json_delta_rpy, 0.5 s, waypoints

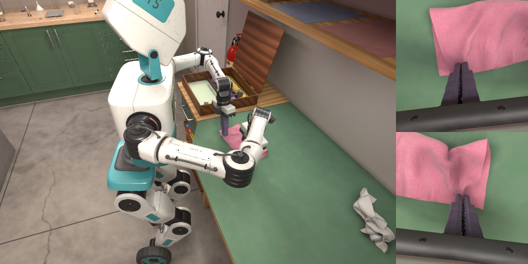R 451 -52 17, -7 16 -98, 40 -90 -18, 3. L 376 107 17, 8 -16 -98, 41 -89 18, 3. Base. Camera 215 -790 812, 2 75 -66, 100 -4 -1

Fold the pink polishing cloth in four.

{"right": {"position": {"x": 2.9, "y": -7.4, "z": -1.0}, "rotation": {"roll": -0.3, "pitch": 0.1, "yaw": 0.0}, "grip": 0.16}, "left": {"position": {"x": -4.4, "y": 7.4, "z": 1.1}, "rotation": {"roll": 0.0, "pitch": 0.3, "yaw": 0.0}, "grip": 0.16}, "base": {"forward": -0.1, "left": 0.0, "turn_left": 0.0}}
